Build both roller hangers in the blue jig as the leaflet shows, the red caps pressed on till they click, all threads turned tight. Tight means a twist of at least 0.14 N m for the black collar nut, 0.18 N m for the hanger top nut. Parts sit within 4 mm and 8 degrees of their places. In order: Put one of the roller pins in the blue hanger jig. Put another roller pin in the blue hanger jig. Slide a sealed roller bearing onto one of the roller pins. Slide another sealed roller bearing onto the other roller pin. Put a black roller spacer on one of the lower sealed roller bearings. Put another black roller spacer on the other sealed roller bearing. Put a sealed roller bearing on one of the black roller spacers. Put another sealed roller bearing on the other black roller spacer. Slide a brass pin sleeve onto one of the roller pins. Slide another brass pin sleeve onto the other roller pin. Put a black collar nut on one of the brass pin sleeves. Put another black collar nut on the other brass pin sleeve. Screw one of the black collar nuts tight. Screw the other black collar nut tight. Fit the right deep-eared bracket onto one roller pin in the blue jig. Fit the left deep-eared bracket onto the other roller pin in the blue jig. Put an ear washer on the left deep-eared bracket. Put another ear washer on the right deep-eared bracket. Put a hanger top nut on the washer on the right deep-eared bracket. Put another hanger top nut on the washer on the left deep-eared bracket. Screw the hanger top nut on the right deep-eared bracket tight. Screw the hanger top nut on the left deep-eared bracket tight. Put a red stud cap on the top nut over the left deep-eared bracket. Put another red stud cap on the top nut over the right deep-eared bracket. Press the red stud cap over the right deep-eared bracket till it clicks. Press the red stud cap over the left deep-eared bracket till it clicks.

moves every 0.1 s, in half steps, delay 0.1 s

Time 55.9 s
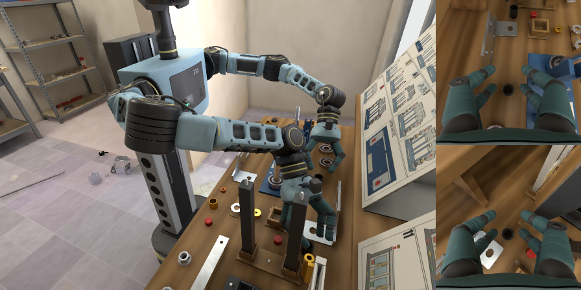C533 R541614328516573434403500477038t519473631i519527631m481526631r481473631e465544343 L568614386475573437407500537041t519528632i519471631m481471631r481529631e552566492

R500542502 L499542504
R500546502 L499546504i500501500
R500542502 L499540504500500500500
R500532502 L497530503
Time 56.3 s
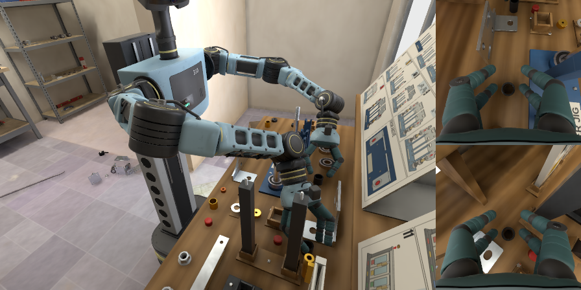C533 R541620328515573434403500477038t519473631i519527631m481526631r481473631e467547343 L568620386475573437407500537039t519528632i519472631m481473631r481527631e551569491

L497518503
hold
hold
hold
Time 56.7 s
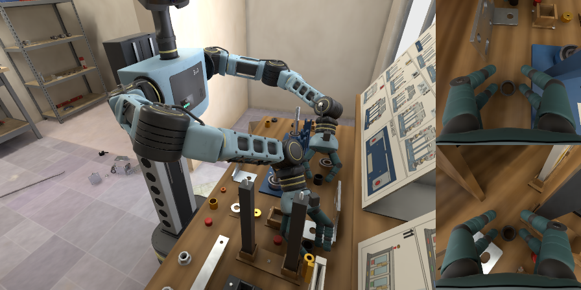C533 R541624328516573434403500477038t519473631i519527631m481526631r481473631e468549343 L568624386474573437407500537039t519528632i519473631m481473631r481527631e551571491

hold
Rt500504500i500495500m500495500r500505500 Lt500494500i500505500m500505500r500494500
hold
Rt500504500i500495500m500495500 Lt500494500i500506500m500505500r500494500
Rt500504500i500495500m500495500r500505500 Lt500495500i500506500m500505500r500495500
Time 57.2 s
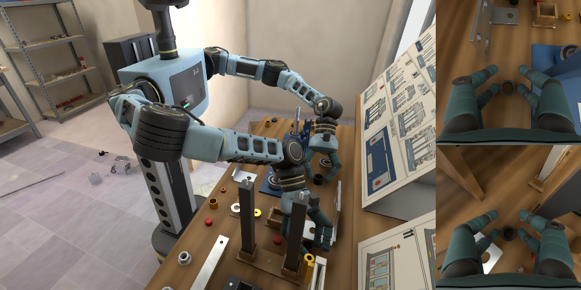C533 R541624328516573434403500477032t519476631i519524631m481523631r481476631e468549343 L568624386474573437407500537032t519523632i519476631m481476631r481523631e551571491

Rt500504500i500496500 Lt500496499i500505499m500505499r500494499
Ri500495499m500494499r500505499 Lt500491497i500513496m500513496r500486496
Rt500508497i500486495m500484494r500515495 Lt500499500i500501500m500503500r500498500
Rt500514494i500477490m500475489r500524490 Lt500502501r500499500
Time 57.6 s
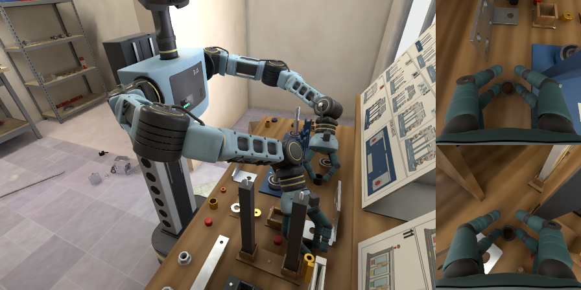C533 R541624328516573434403500477021t519481631i519518630m481520631r481479631e468549343 L568624386474573437407500537014t519515630i519485630m481480631r481519631e551571491

R498486501t500511495i500483492m500478490r500522491 L498486501m500503500
R497464503t500494503i500510504m500500501r500502500 L498464501r500498499
R500432508498492500500m500501501 L499432504m500504499r500497499
R503400515498480500500e471450493 L499398506500498500500m500504499e507448512
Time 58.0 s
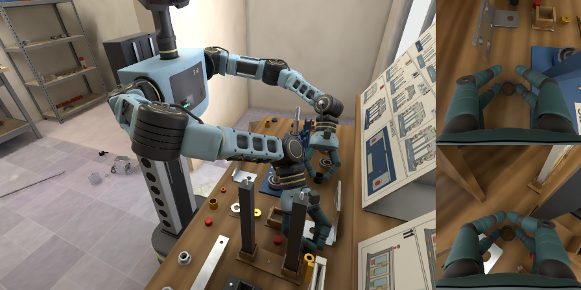C533 R541621328516573434403500477006t519486629i519509627m481519631r481479631e467548343 L568621386475573437407500537021t519519631i519482631m481480632r481521632e551570491

R506372528500462500500r500504500 L498370518500494500500m500505499r500496499e512434529
R507352543500440502500 L495352538500490500500e513424550
R506348563500420502500m500498499 L494354570500486500500
R501352584500404500500m500497499r500504499 L495370603500484500500m500505499r500495498
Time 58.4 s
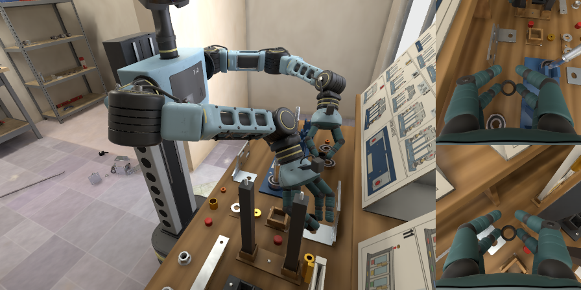C533 R543601333530573439411500455020t519481631i519518631m481521632r481480632e459538341 L568600390477573436406500534021t519519631i519482631m481480632r481521632e553560496

R494370607500392500500m500496499r500504499 L494400634500482500500
R482396629500386500500 L495432657500482500500r500494498
R474430646498384500500m500495499r500505499 L494458669500482502500m500506498
R470460657500386498500e441510488 L494476677500482502500
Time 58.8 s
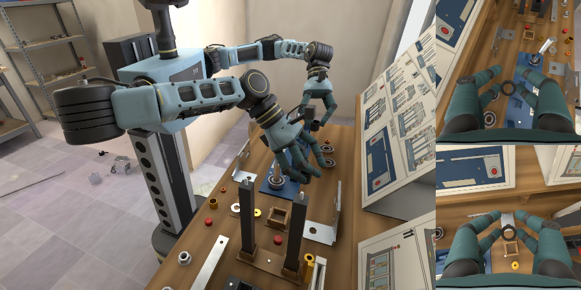C533 R543581351559574466451499413021t519481631i519518631m481521632r481480632e443533337 L568584411485573433403501523021t519519631i519482631m481480632r481520631e553552517

R467486659500396498500r500505498 L493488673501484502500
R467502652502410499500m500494498 L493494665502486500500m500506498r500493498
R470516631502428500500 L494496642502490500500
R477526597502450500500r500506498 L495498612m500507498
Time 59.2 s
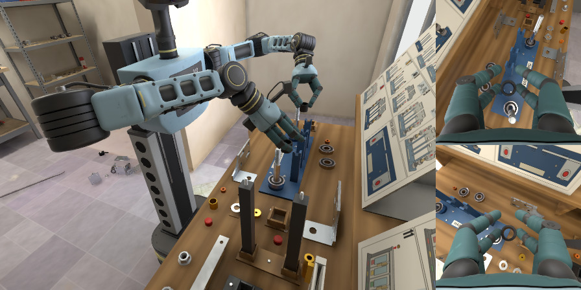C533 R538578376568573502504499400021t519481631i519518631m481520632r481480631e435535336 L568582438491573432401501514021t519519631i519482631m481480631r481520631e543553542

R486526562502468500500m500494498 L497498575r500492498
R492520533 L499500541501498502500
R495510513m500494498 L498500518
Rm500493498r500507498 Lr500492498
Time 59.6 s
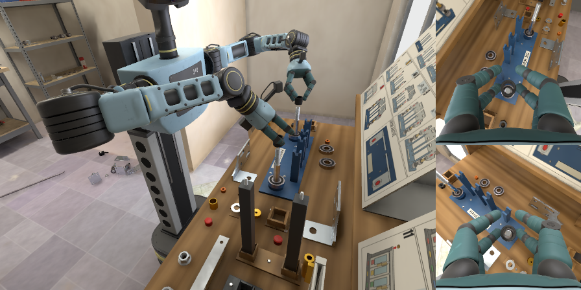C533 R537582387566573514522499403021t519481631i519518631m481520631r481480631e437536335 L568582450492573432401500512021t519519631i519482631m481480631r481520631e535554553

hold
Lr500491498
Rr500508498 Lm500508498
Lm500508497
Rm500492498
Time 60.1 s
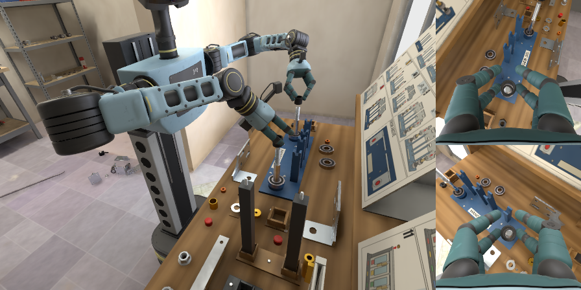C533 R536582387566573515523499403021t519481631i519518631m481520631r481480631e437536335 L568582451492573432401500511021t519519631i519482631m481480631r481520631e534554554

Lr500491497
Rr500508497 Lm500509497r500490497
Rr500509497
R498500500 L498500500
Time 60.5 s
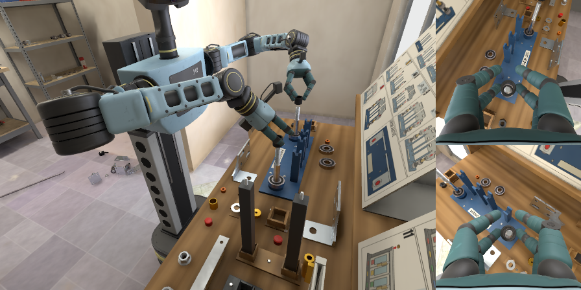C533 R536582387566573515523500403021t519481631i519518631m481520631r481480631e437536335 L568582451492573432401500512021t519519631i519482631m481481631r481520632e534554554

R500510500m500491498 L498510501
R502520499 L500520502r500489497
R502526499r500509497 L500526502
R500528500 L500530502
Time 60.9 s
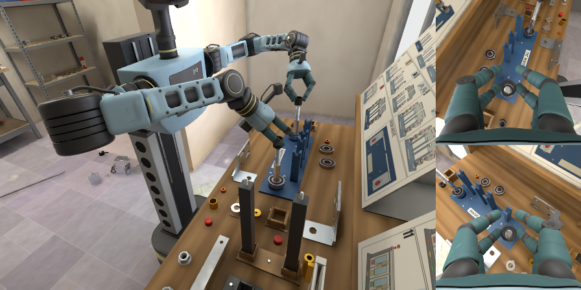C533 R537583387566573515523499403021t519481631i519518631m481520632r481481631e437537335 L568583451492573432401500512021t519519631i519482631m481481631r481520632e534554554

R498538500m500490497r500510497 L500540502m500510497r500489496
R496552501e509512498 L498552501
R496566499e513516499 L498564501
R498574501 L498572501r500489496
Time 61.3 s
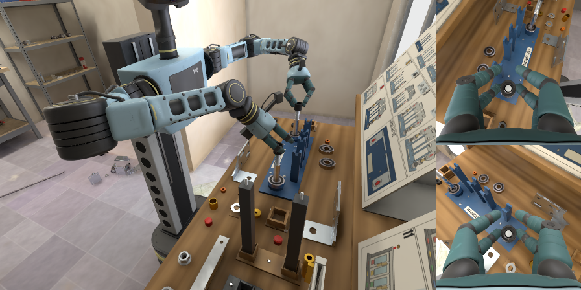C533 R537590387566573515523499403021t519481631i519518631m481520632r481481631e439539335 L568589451492573432401500512021t519519631i519482631m481480631r481519631e534556554

R498578501m500489497 L498578501
R498578501 L498578500m500511498e505510497
R498578501m500489496 L498578500m500511497e505508495
R496576501r500511497 L498576501r500489496
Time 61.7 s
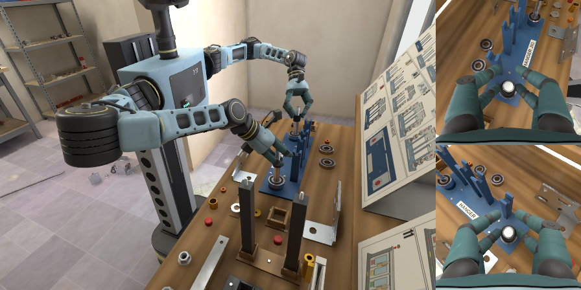C533 R537602387566573515523499403021t519481631i519518631m481519632r481481631e441543334 L568602451492573432401500512021t519519631i519482631m481480631r481519631e534558554

R496564501 L498564501m500512497
R496548499m500489496 L498550501
R498530500 L498530501m500512496r500488496
hold
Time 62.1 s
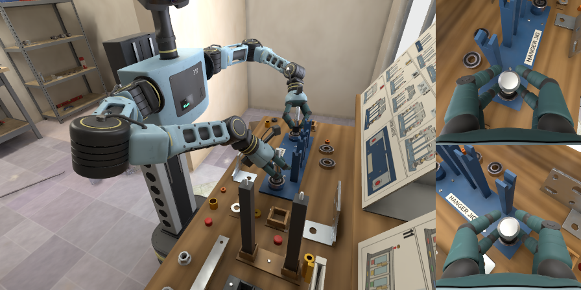C533 R537613387566573515523499403021t519481631i519518631m481519631r481480631e444548334 L568613451492573432401500512021t519519631i519482631m481480632r481519631e534559554

Rr500512496
Rm500489496 Lm500512496
Lm500513496
Rr500513496
Rt500488500i500512500m500502498r500500498 Lt500511500i500488500m500501497r500500497
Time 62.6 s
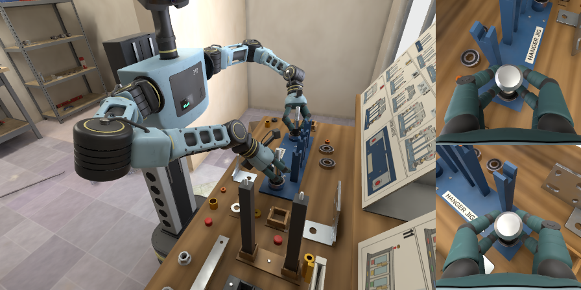C533 R537615387566573515523499403021t519481631i519518631m481519631r481480631e444549334 L568615451492573432401500511021t519519631i519482631m481481632r481519631e534560554

R498500501t500483500i500517500m500509498r500492498 L498500500t500517500i500483500m500492498r500508498
R498502500m500512499r500489498 Lm500489498r500511499
Rm500512500r500488500 Lm500488499r500512500
R494494499m500509501r500490501 L498490508m500490501r500510501
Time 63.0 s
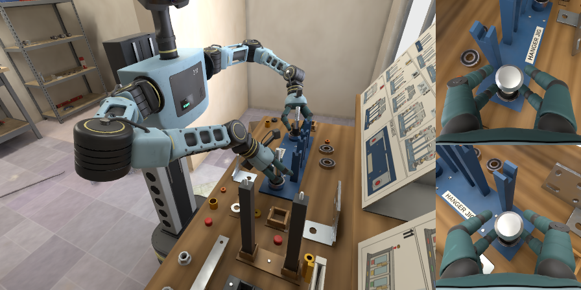C533 R537615387566573515523499403048t519467631i519532631m481526630r481475630e444549334 L568615451492573432401500511048t519533632i519468631m481475630r481525630e535560554

R488484497m500506501 L499472520r500507501
R479468495r500496501 L501448533500496498500m500496501
R469454493 L502426544502490499500
R463442493500498502500e453476497 L500414537508466500500
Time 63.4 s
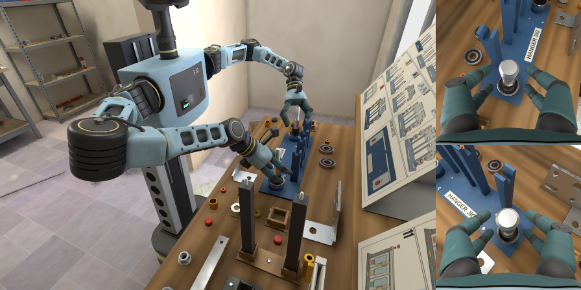C533 R535612386566573515523499403054t519465631i519535631m481535631r481465631e442548333 L568610454493573432401500510054t519535631i519465631m481465631r481535631e533559556

R465432492499494504500e451472499 L497414520516430502500
R478422489495486511500e470458505 L496420499523398505500
R500408484492472525500 L502426484523376507500
R524402475486458536500 L510434474520366511500
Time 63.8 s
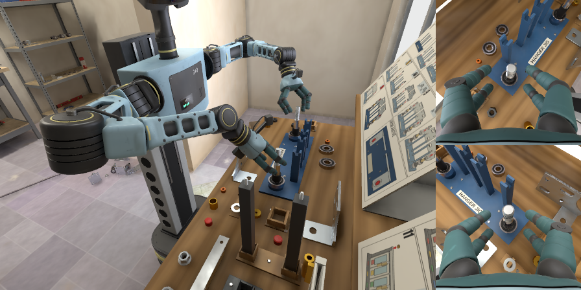C533 R530601385563576517527499404054t519464631i519535631m481535631r481465631e434544333 L568597458516580442404499472054t519535631i519465631m481465631r481535631e528556560

R548400468479444545500 L517442469518362512500
R566412462474434549500 L523450464515360516500e606456362
R580432457470428551500 L525458461514360520500e598452344
R587454454467428546500 L526464457509360523500e579452338
